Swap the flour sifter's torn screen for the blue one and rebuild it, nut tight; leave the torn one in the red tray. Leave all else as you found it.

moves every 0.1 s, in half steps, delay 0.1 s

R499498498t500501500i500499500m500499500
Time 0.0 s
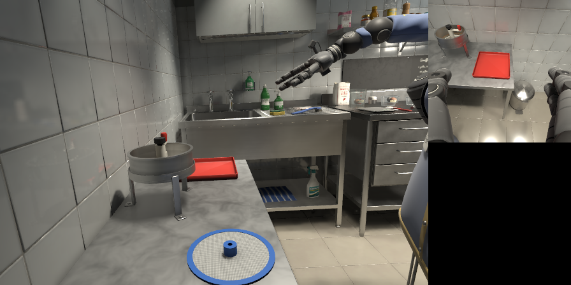C513 R572503503413550496497503600152t500408677i515590678m485590678e755462485

R490504503492500500500t500509500i500491500m500491500
R476510511478500502500t500512500i500488500m500488500
R463516515468500503500t500511499i500489499m500489499
R454518515464500504500t500508499i500490499m500490499
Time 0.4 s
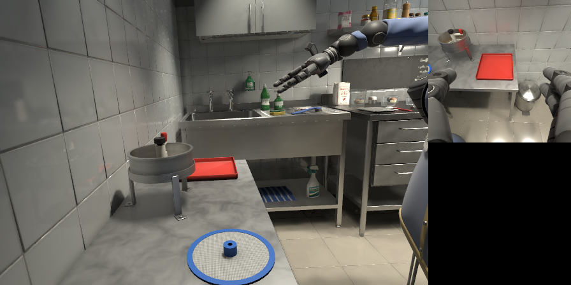C513 R570504504413549492497511599142t500417677i515581679m485581679e753464489

R448518508463498502500t500507500i500489500m500489500
R442518502463496500500t500506500i500488500m500488500
R436516493463494496500t500506500i500488500m500488500
R432514486465492493500t500507500i500488500m500488500
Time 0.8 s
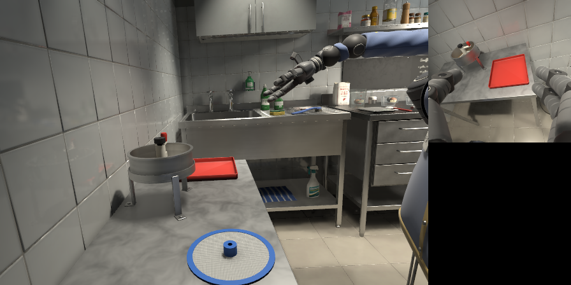C513 R557509506413543476495541591116t500427677i515566678m485566678e744472505

R426514480464492491500t500508500i500488500m500488500
R421510472466492491500t500508500i500488500m500488500
R424508466470490488500t500509500i500488500m500488500
R427504463473490487500t500509500i500488500m500488500
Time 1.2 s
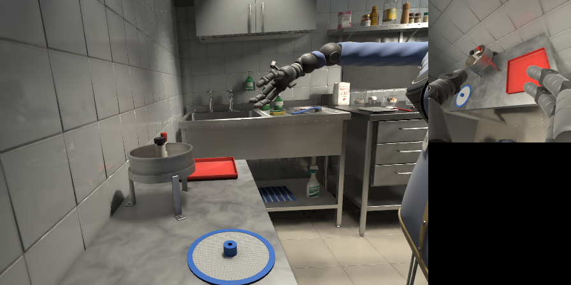C513 R543512502417541461494562578095t500435677i515553678m485553678e726482524

R433502461478490488500t500510500i500488500m500488500
R441500461482492488500t500510500i500488500m500488500
R450498462487492489500t500510500i500495500m500495500
R454498461488492489500t500512500i500496500m500496500
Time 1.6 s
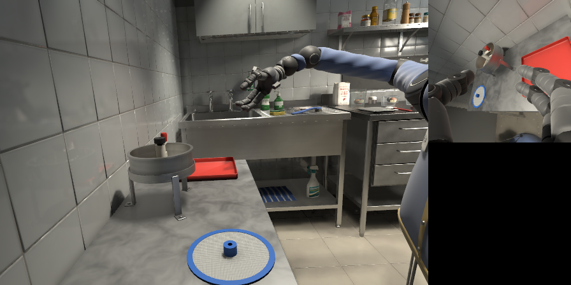C513 R527513493426541447495576565066t500449677i515537678m485537678e704499541

R454498461488492487500t500512500i500498500m500498500
R454496461490494486500t500501500i500499500m500499500
R455496459492494486500t500509498i500491498m500491498
R456494456492492486500t500505500i500499500m500499500
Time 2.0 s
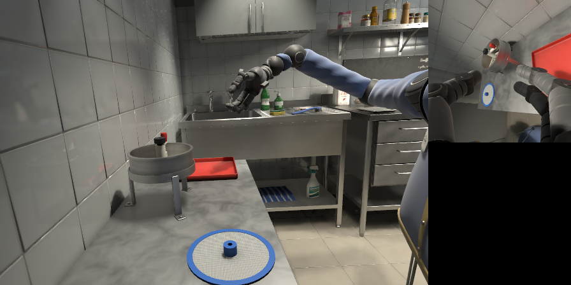C513 R517514485433542439499582558055t500458677i515535678m485535678e680518550

R453496451491492484500t500510498i500494499m500494499
R447496444493492481500t500501501i500503501m500503501
R445494437494490479500
R443494431495490476500
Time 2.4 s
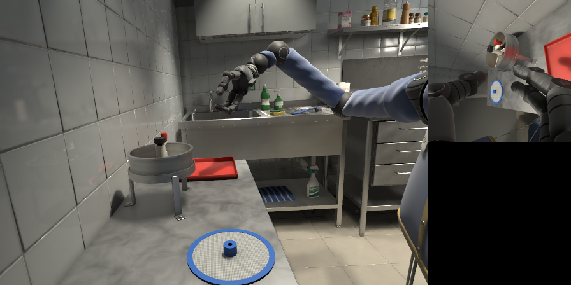C513 R506514475443546432507585552044t500466676i515532678m485532678e651530554

R441494423499492473500
R441494417500492471500
R442496413503492468500
R444498414507494467500
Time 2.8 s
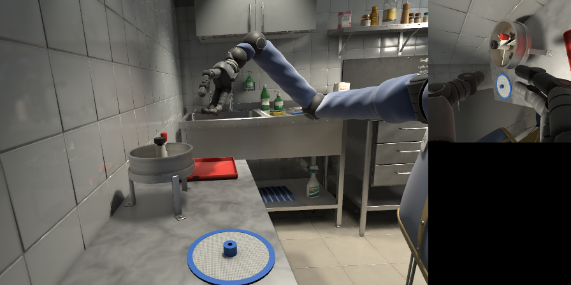C513 R494513458458555428521583551047t500464677i515534678m485534678e617531551

R451498422510498468500e371444462
R459498429512500470500e392432462
R465500437515500473500
R467502441516502475500e437400470
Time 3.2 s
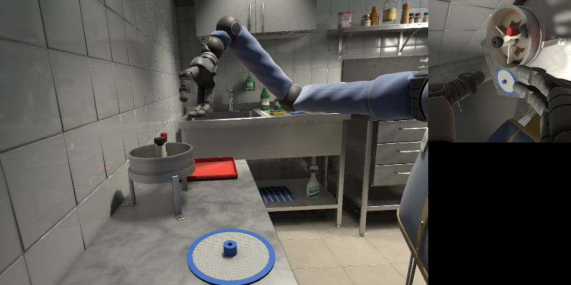C513 R485514444473566430536574556047t500464677i515534678m485534678e588519543

R468502447516504477500e454388471
R472504452521506477500e452386462
R472508454523510477500e451386454
R471506456525512478500e453380445
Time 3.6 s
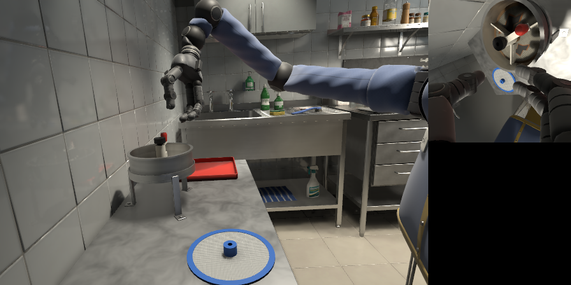C513 R477516432486580442552556565047t500464677i515534678m485534678e574496534

R473506462527514478500e454376434
R474506468530516481500e458376427
R476506474532518482500e463382421
R478504481531520485500e468390418
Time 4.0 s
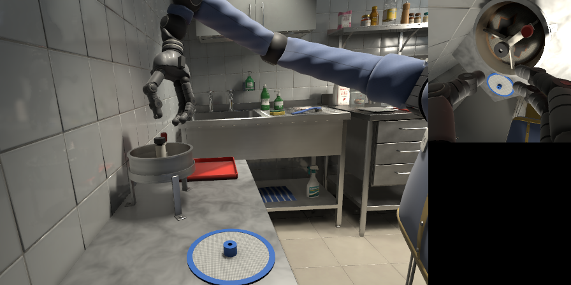C513 R472518426495590457565536567047t500464677i515534678m485534678e564469520

R479502485532522489500e473394414
R480500489533522491500e479398410
R481500493531524493500e483400405
R482498497532524495500e491404403
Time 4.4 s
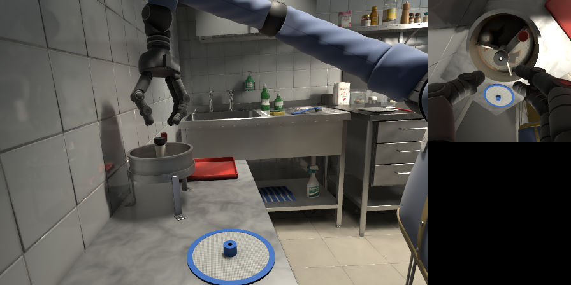C513 R466520423500598482579511560047t500464677i515534678m485534678e558445502

R483494499530526498500e494410398
R489494499520546498500e495446431
R498498499510570499500e501472466
R501500502502584501500e500494492
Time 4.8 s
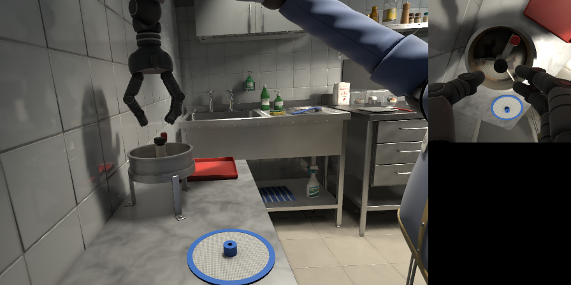C513 R463520424501600499591500542047t500464677i515534678m485534678e557428482

R501498498501588502500
R503498495501588502500e498502501
R500496494500594500500e499496496
R503496495500598500500
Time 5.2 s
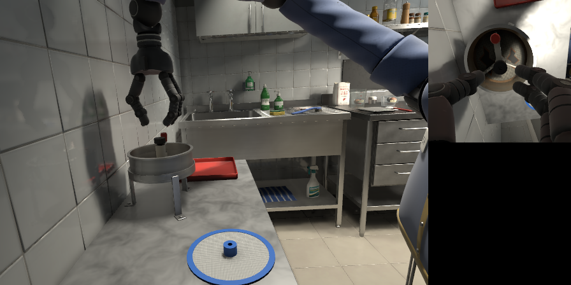C513 R463520425500600500598500478047t500464677i515534678m485534678e557426482

R501498498500596500500e498504501
R500498500500592500500e503494495
R503496495500588500500
R501498496500588500500e495508504
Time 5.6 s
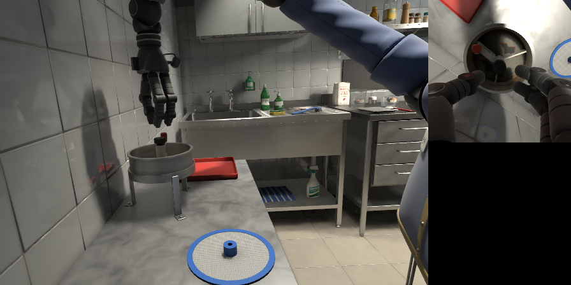C513 R463520424500600500553500415047t500464677i515534678m485534678e557426481

R499500498500590500500e501496496
R501496498500588500500
R503496497501588502500e494512508
R501498498500588500500e501498498
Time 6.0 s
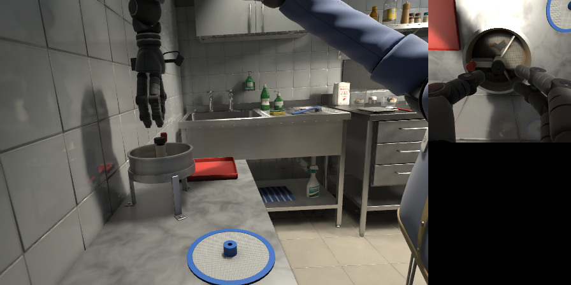C513 R463520424500600500489500401047t500464677i515534678m485534678e557426481

R501498498500594500500e499500496
R501496496500598500500e493510504
R501498498500596500500e500500500
R501498498500592500500e500500500
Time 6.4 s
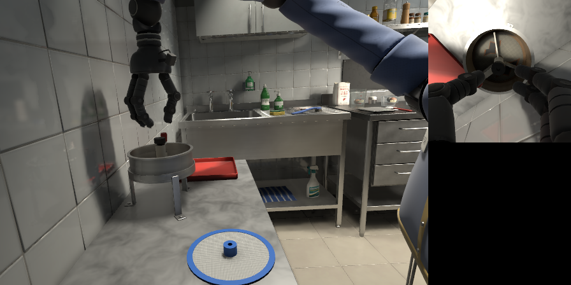C513 R463520424500600500427500431047t500464677i515534678m485534678e557427482

R503498497501588502500
R501498498501588502500e499504502
R499498498500584500500e502492493
R501496496500556500500
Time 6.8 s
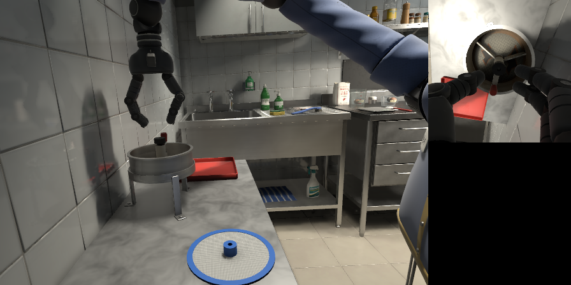C513 R463520424500600500400500491047t500464677i515534678m485534678e557427482

R501496496500522500500
hold
R501498498
hold
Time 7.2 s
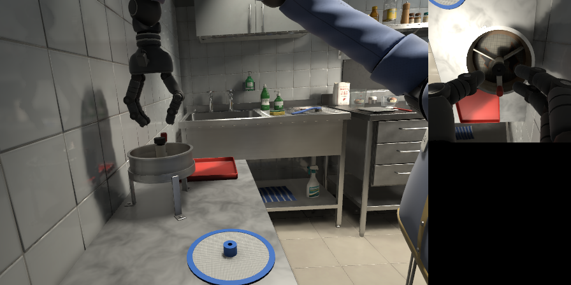C513 R463520424500600500400500508047t500464677i515534678m485534678e557426481

hold
R503496495
hold
R503496495
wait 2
R504518501t500503500i500497500m500497500e504498499
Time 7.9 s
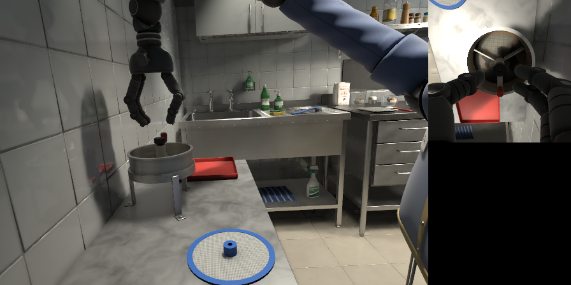C513 R463520424500600500400500508047t500464677i515534678m485534678e557426481

R505540503t500506500i500495500m500495500e508494500
R504548501i500495500m500495500e503494497
R502544499t500506500i500495500m500495500e501496496
R501534498t500506500i500495500m500495500e498502501
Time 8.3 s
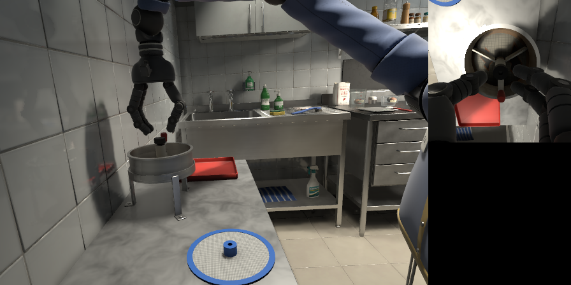C513 R464527424500600500400500508039t500469677i515530678m485530678e558424480

R501522498t500506500i500495500m500495500
R501510498t500505500i500495500m500495500
Rt500505500i500495500m500495500
Rt500505500i500495500m500495500
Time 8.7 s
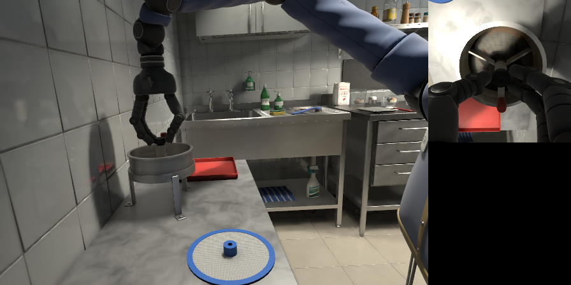C513 R464533425500600500400500508026t500476677i515524678m485524678e558424480

Rt500500499i500495500m500495500
Ri500495500m500499500
Rt500509497i500495498m500494498
Rt500523491i500486494m500484494
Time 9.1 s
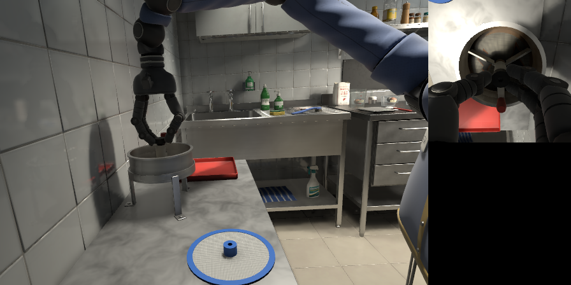C513 R464533425500600500400500508022t500476677i515519679m485521679e558425480

Rt500535483i500477489m500475489
Ri500476489m500474489
Rt500535481i500474488m500472487
R499496498500498500500
R499496498500486500500
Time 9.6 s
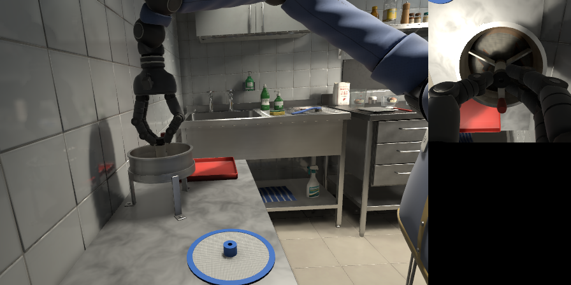C513 R464533424500600500400500508017t500480676i515518677m485520678e558425480

R499496498500472500500
R499496498500458500500
R500496500500446500500e507486488
R498496501500426500500i500478490m500472487
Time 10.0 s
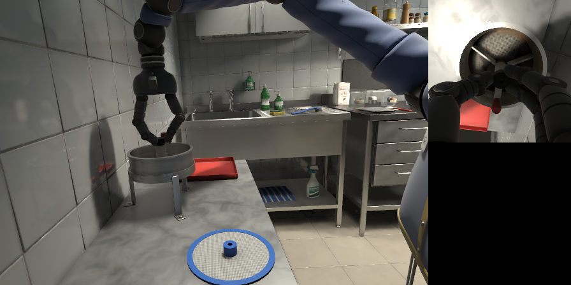C513 R464533424500600500401500486015t500480676i515516677m485520678e558424480

R498494501500406500500e510474476
R498494501500398500500
R496496501501398502500e512470470
R496494499501398502500
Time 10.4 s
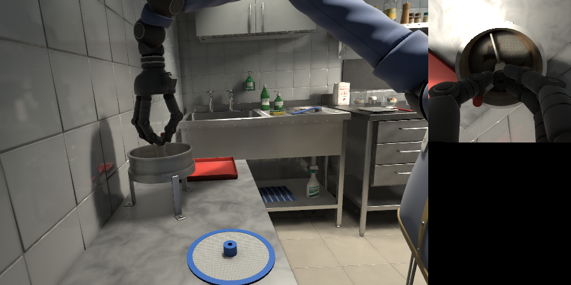C513 R465533425501600500431500427015t500480676i515515676m485520678e561418475

R496494499501396502500
R495494497500396500500e509472464
R495494497502396499500
R495494495502394501500
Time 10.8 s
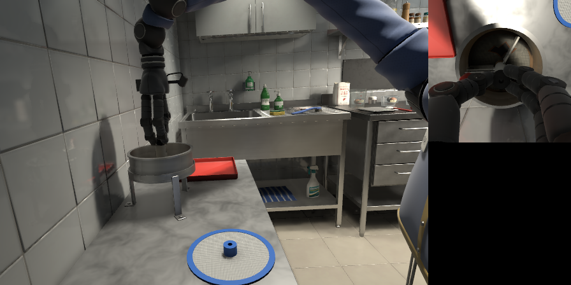C513 R464533426501600500501500400015t500480676i515515676m485520678e564412469

R494494493501394502500e511474459
R496494493500392500500e510472454
R495494491500392500500e509474452
R497494490500392500500e508476454
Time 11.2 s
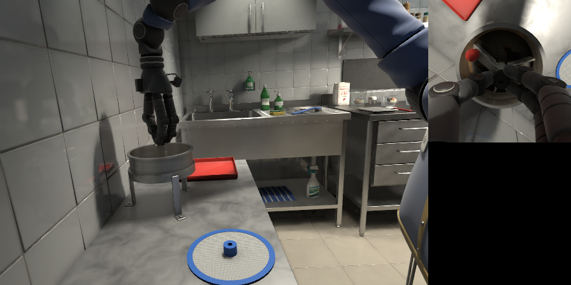C513 R464533426501600500571500430015t500480676i515515676m485520678e567406460

R497494490501390502500e509476452
R499494490501390502500e509478450
R501494489500394500500
R501494489500400500500e502490470
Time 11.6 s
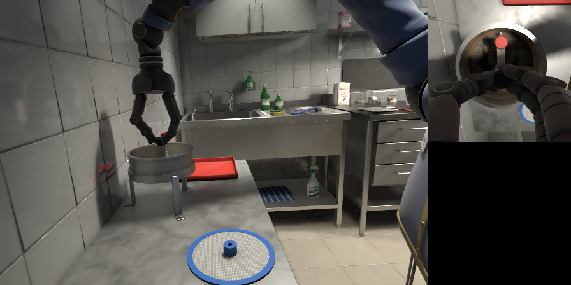C513 R463533426500600500600500503015t500480676i515515676m485520678e569400449

R503494489501402502500e499496490
R504494491501402502500m500470487e498502499
R506494490500400500500e496504501
R506494492500402500500e496504501
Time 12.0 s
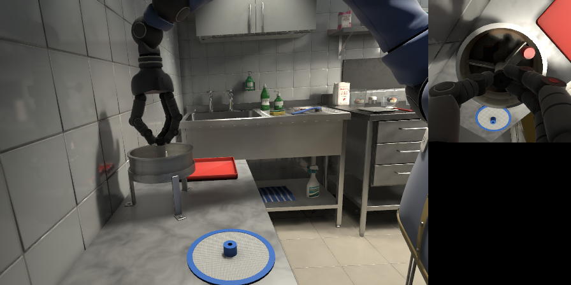C513 R463533425500600500573500569015t500480676i515515677m485521678e570398445

R506494492500404500500e496502501
R507494494500402500500e497502503
R507494494500400500500e497502503
R507494496500402500500e497502503
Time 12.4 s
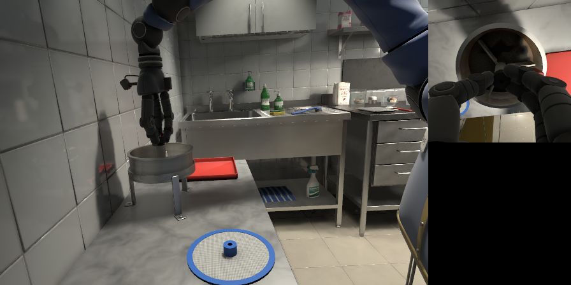C513 R463533424500600500509500600015t500480676i515515677m485521678e570398444

R505494496500404500500e497504503
R506494498500426500500e497504505
R504494499500466500500
hold
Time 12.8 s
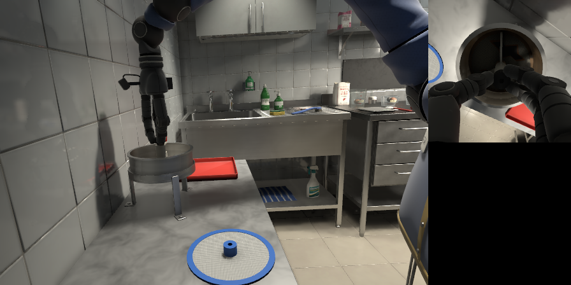C513 R463533424500600500452500588015t500480676i515515677m485521678e571398444

hold
R501498498
hold
Rt500534482i500480491m500469486
hold
R501498498
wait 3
R502496499t500531484i500482492m500472487e494506510
R504494499t500515494i500492497m500487495e495508518
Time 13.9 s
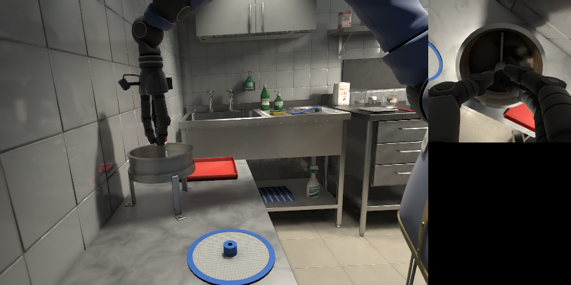C513 R463533424500600500452500587015t500481676i515515677m485521678e570398444

Rt500499500i500501500m500500501e495510520
R504494499500502500500t500498500i500501500m500501500e493512525
R502496499500522500500t500497500i500502500m500502500e486524546
R502496499500546500500t500497499i500503499m500503499e479536564
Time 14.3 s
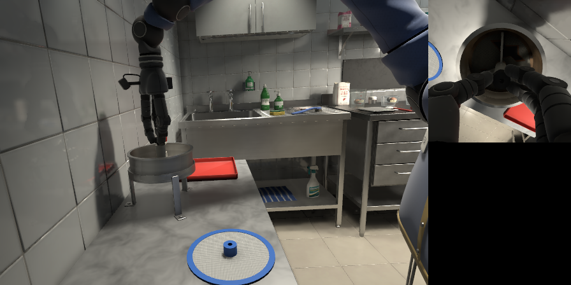C513 R463532424500600500452500588020t500478676i515517677m485523679e570399448

R502496499500572500500t500493500i500509500m500507500
R501498498500592500500i500511501m500506500
R501498496502602499500i500510501m500503500
R499498496502604499500i500504501
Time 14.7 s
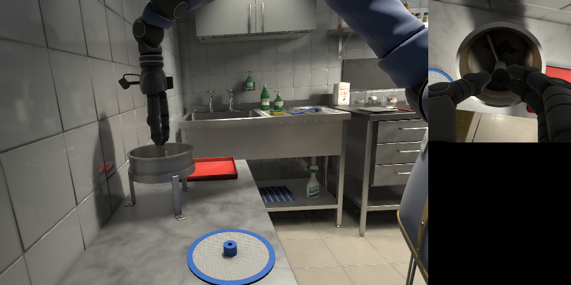C513 R463532424500600499500501600032t500472676i515525677m485528678e567406460

R499498498500602500500
R499498498500602500500i500499500
R500498500500602500500
R499498498500602500500e481532528
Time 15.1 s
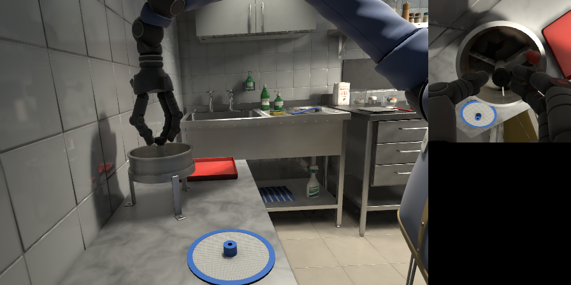C513 R463532424500600500570500572036t500471676i515529678m485529678e563413469

R501498498500602500500
R501498498500604500500
R502498499500602500500e482532526
R502498499500602500500
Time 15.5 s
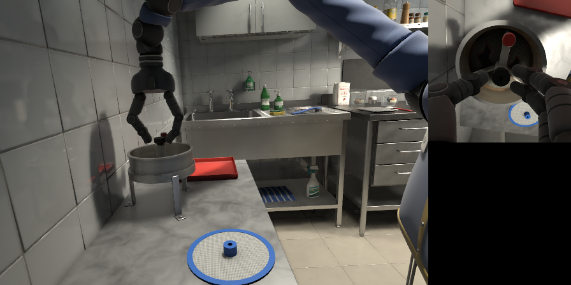C513 R463532424500600500600500503036t500471676i515529678m485529678e560419476

R502498499500602500500
R502500499500602500500e483532519
R502498499500602500500
R503496497499598498500
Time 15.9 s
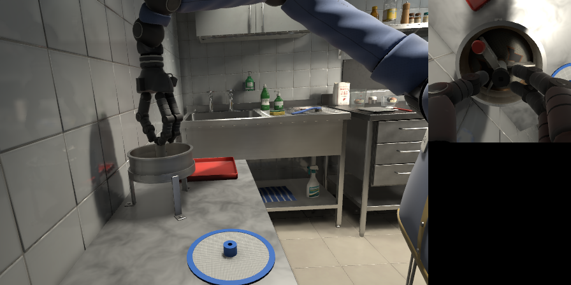C513 R463532425499600500574500433036t500471676i515529678m485529678e558426481

R503498497499598498500e484528515
R503500497500598500500
R503498497500598500500
R503498497500596500500e487526512
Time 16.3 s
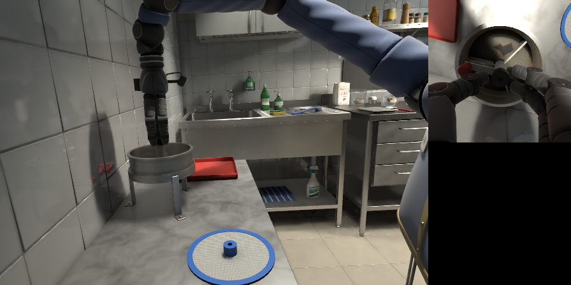C513 R464532425500600500509500400036t500471676i515529678m485529678e555431485

R501498498500592500500
R503496497500588500500
R503498497500588500500e499498496
R501498498500586500500e502488491
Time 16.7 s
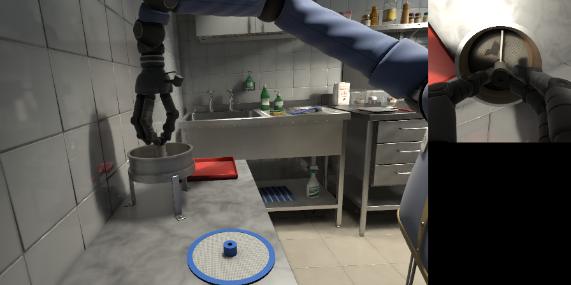C513 R464532425500600500443500418036t500471676i515529678m485529678e553436488

R502494493500586500500
R503498495500586500500e493512504
R501500498500586500500e502494493
R501498498500566500500
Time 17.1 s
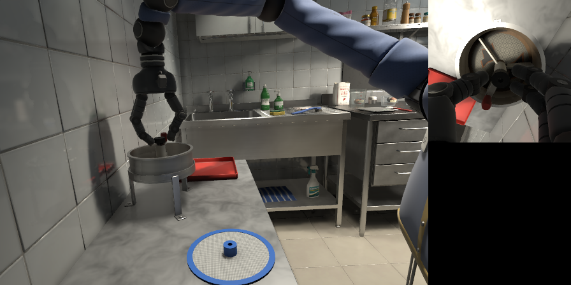C513 R464532425500600500408500461036t500471676i515529678m485529678e553435487

R501496496500530500500
R501498498500508500500
hold
hold
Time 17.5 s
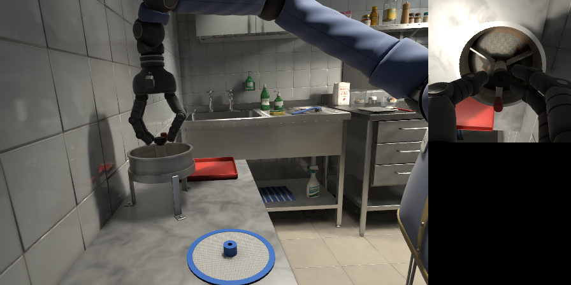C513 R464532425500600500400500498036t500471676i515529678m485529678e554435487

Rt500507500i500492500m500492500e503490495
Rt500511500i500488500m500488500e506482490
Rt500511500i500488500m500488500e507484490
R501496496500496500500t500501500i500498500m500498500
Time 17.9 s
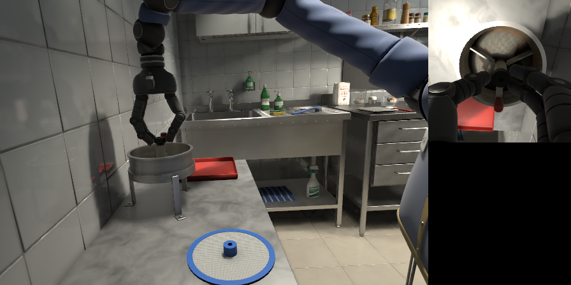C513 R464532425500600500400500499024t500476676i515523678m485523678e555432486

R501498498500478500500t500506497i500497498m500495497
R499498498500454500500t500512494i500492496m500490495
R499496498500428500500t500515493i500489495m500488495
R499496498501410502500t500516494i500489496m500488496
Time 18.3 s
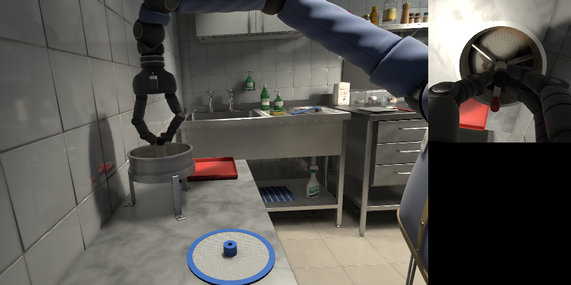C513 R464532425500600500401500487019t500478676i515519678m485520678e556430484

R499496498501400502500t500517493m500488496e508478485
R499494498500398500500i500489496m500487496
R499494498502400499500t500517493e508474477
R499496496500398500500
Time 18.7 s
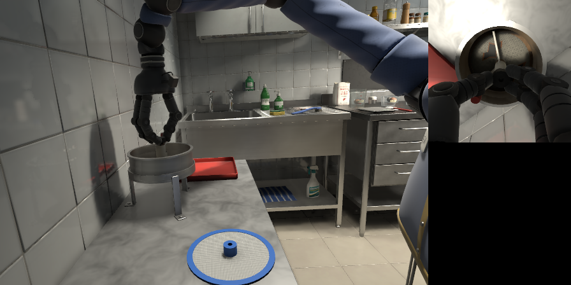C513 R464533425500600500438500422017t500479675i515518677m485519677e558426481

R499494496500400500500e510474476
R499494496500400500500
R499496496500398500500e510472470
R499494496501398502500
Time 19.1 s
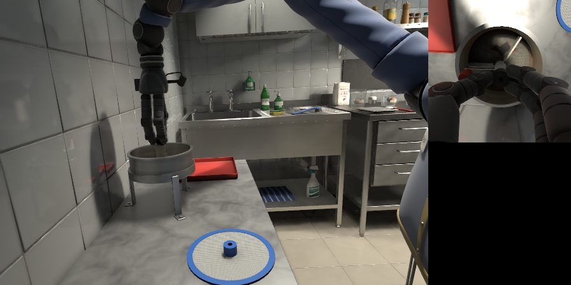C513 R464533425501600500508500400017t500479676i515518677m485519677e560420476

R500494494501400502500
R500496494500398500500e509472466
R500494494502396499500
R500494494502396501500
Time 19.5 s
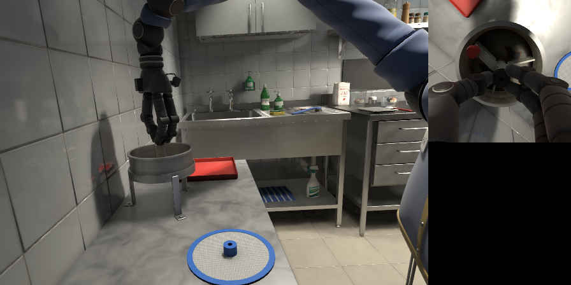C513 R463533425500600500568500427017t500479675i515518677m485518677e563413469

R500494494500396500500e510474464
R502494493500394500500
R502494493500394500500
R503494495500394500500e511476457
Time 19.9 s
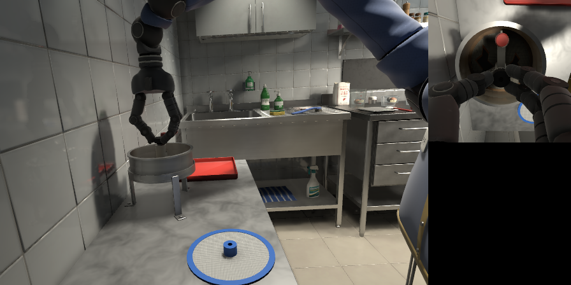C513 R463532425500600500600500506017t500479675i515518677m485518678e566406461

R503494495500394500500
R503494495501394502500
R503494495501390502500e510478454
R503494495500392500500
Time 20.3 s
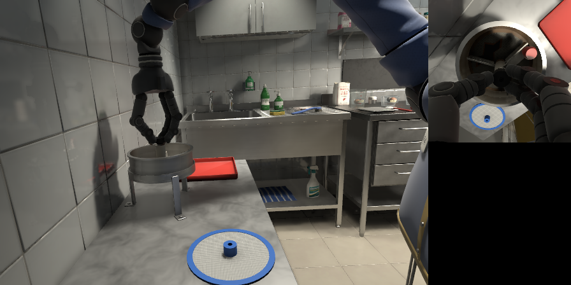C513 R463532424500600500566500575016t500480675i515518677m485519678e569401451

R503494495500398500500e502490472
R503494497500402500500e499500496
R504494499500404500500e497502505
R502494499500412500500e497504505
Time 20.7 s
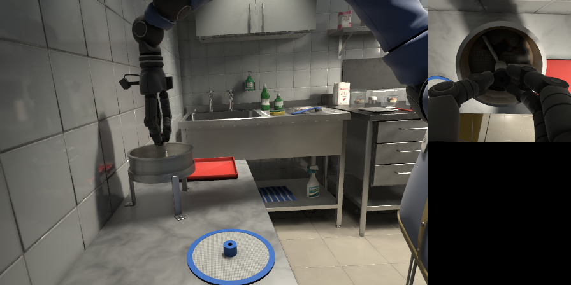C513 R464532424500600500494500600016t500480675i515519677m485519678e571398444

R501494498500446500500
R501494498500480500500
Rt500514495i500490497m500489496
Rt500511496i500492498m500491497
